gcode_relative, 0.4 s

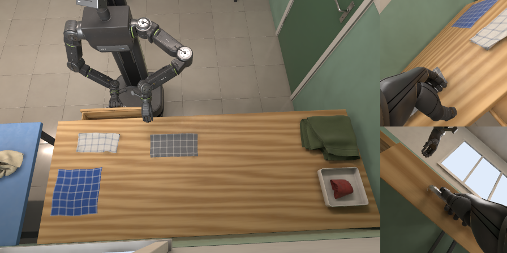R 388 -47 655, 82 10 -56, 56 6 83, 0, tips 54 81 66, 20 68 88, 4 70 93, -11 66 89, -27 58 76. L 545 195 871, 0 0 -100, -100 5 0, 44, tips 13 -11 104, 18 -68 105, 3 -67 105, -10 -68 102, -23 -69 92. Base. Camera 1181 428 2217, -38 2 -92, 5 100 0

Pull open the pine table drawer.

T1 G91 G1 X-39.7 Y0.3 Z-0.1
T1 M100 (thumb) 0.0 -1.1 0.7
T2 G91 G1 X0.0 Y0.0 Z0.0 A0.0 B0.0 C0.0 S43.9
